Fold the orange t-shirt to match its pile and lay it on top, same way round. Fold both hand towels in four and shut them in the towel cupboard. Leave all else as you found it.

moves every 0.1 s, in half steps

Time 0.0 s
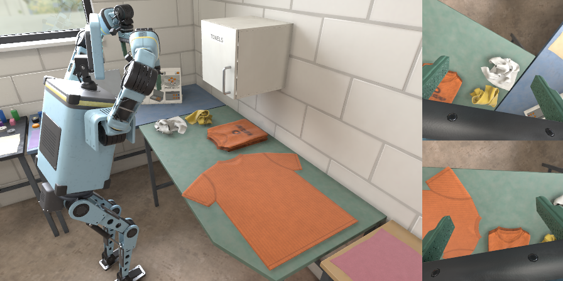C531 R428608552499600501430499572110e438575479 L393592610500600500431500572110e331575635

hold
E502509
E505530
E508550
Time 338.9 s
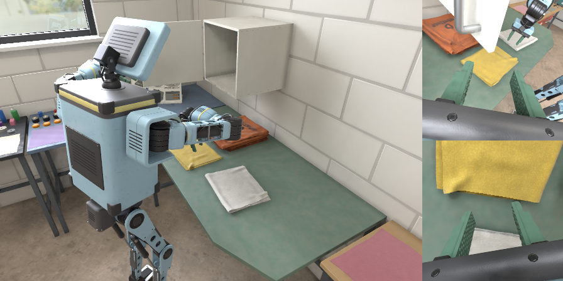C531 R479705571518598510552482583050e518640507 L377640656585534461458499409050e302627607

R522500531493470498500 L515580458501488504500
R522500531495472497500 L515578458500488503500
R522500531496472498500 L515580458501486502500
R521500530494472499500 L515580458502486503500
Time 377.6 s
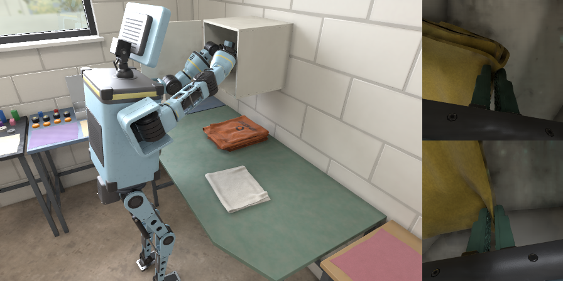C531 R565602641585524547521403512008e492603543 L545602676585524547521403512007e440633624

L500500503
hold
hold
L500498500
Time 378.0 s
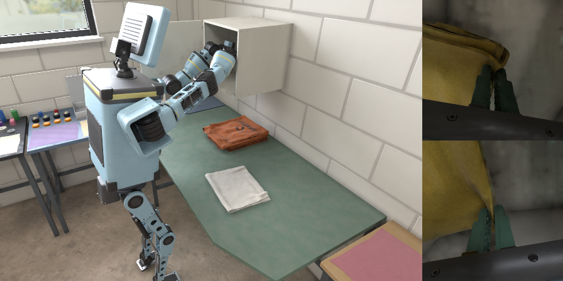C531 R564602641585524547521403512008e492603543 L545602676585524547521403512007e440633624

hold
hold
hold
hold
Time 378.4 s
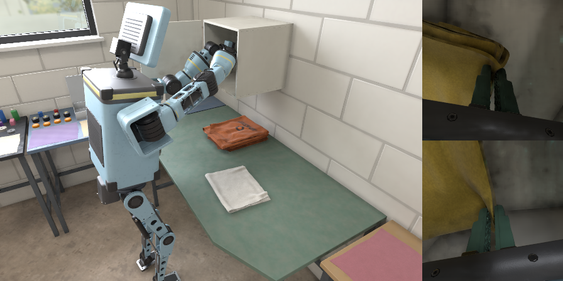C531 R565602641585524547521403512008e492603543 L545602676585524547521403512007e440633624

hold
hold
hold
hold
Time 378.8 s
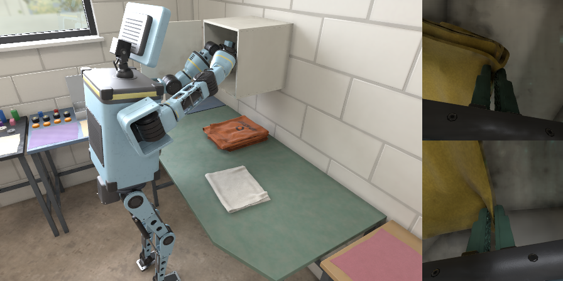C531 R565602641585524547521403512008e492603543 L545602676585524547521403512007e440633624

hold
hold
hold
hold
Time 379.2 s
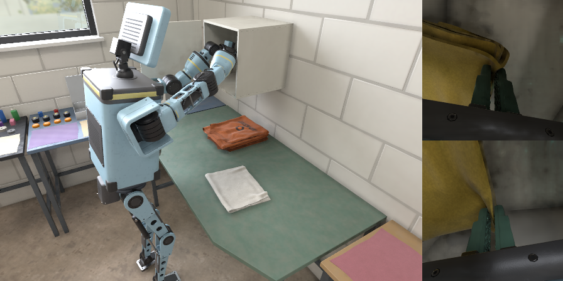C531 R565602641585524547521403512008e492603543 L545602676585524547521403512007e440633624

hold
hold
R500512500501500498500 L497512500501500498500
R498524499503500497500 L498524499e499528492
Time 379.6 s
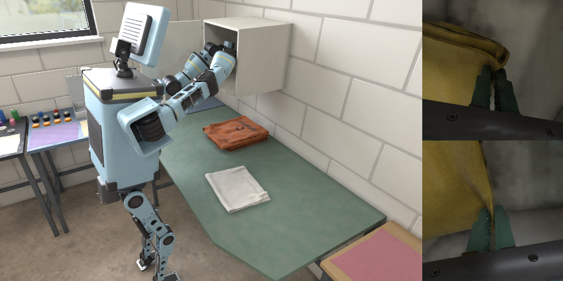C531 R564604641585523547520403511008e492604543 L545604676585523547520403511007e440634624

R500532497 L498532499501500498500
R498526496500502497500 L497524497503500497500
R488516495500502497500 L488516495
R478510492501500498500 L479510490
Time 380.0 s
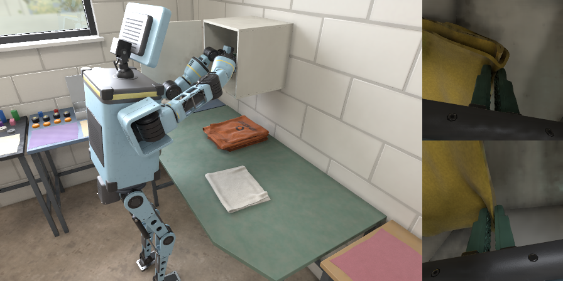C531 R563609640586522547519402511008e496606540 L543609675586522547519402511007e440641623

R476504488e519482474 L476506488
R478506486e514478478 L478508486
R478506486 L478506486
R478508486 L476508488
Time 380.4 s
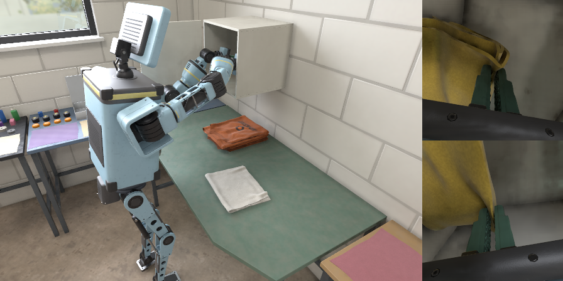C531 R558610637586521547519402510008e500602535 L538610672586522547519402511007e438648622

R478508486 L476508488
R476510488499500502500 L478510486
R475512486500500503500 L478512486500500503500
R475512486 L476512488
